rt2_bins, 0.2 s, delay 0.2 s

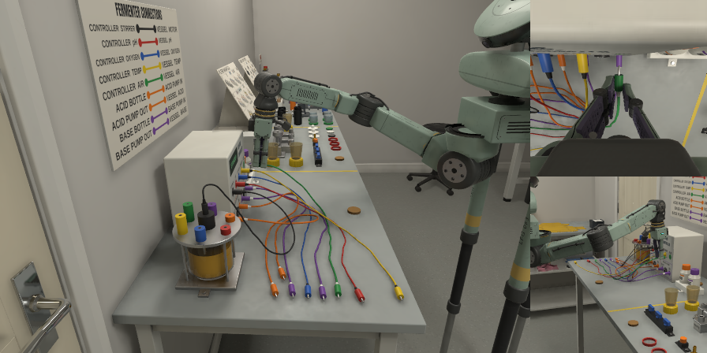R 812 -119 142, 14 0 -99, 1 -100 0, 13. Base. Camera 692 969 528, 9 -92 -37, -100 -8 -4

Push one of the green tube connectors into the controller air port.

0 131 128 128 128 128 128 255 128 128 128
